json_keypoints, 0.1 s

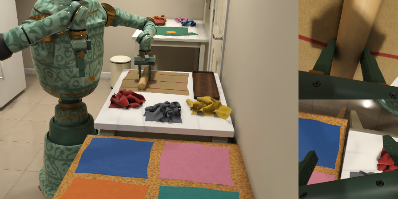R 360 -329 1062, 1 -1 -100, -71 70 -1, 110. L 321 262 854, 1 1 -100, -92 -38 -1, 41. Base. Camera 1185 -1309 1461, -43 82 -38, 88 48 2
{"right": {"points": [358.9, -327.7, 1182.0, 405.9, -374.2, 1062.6, 313.4, -282.9, 1061.4]}, "left": {"points": [320.0, 260.5, 973.7, 292.6, 250.0, 853.4, 348.9, 273.5, 854.0]}, "base": [0.0, 0.0, 0.000]}

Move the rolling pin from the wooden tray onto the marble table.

{"right": {"points": [358.9, -327.8, 1182.0, 405.9, -374.3, 1062.6, 313.4, -283.0, 1061.4]}, "left": {"points": [319.8, 261.0, 973.4, 285.3, 247.9, 853.0, 355.5, 277.1, 853.8]}}
